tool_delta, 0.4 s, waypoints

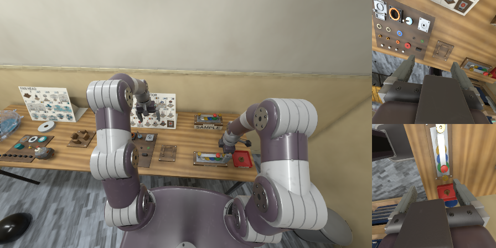R 217 651 335, 1 100 1, 5 -1 100, 94. L -216 556 505, 0 100 0, 100 0 9, 94. Base. Camera 861, 0 77 64, 100 0 0

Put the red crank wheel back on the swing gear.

done
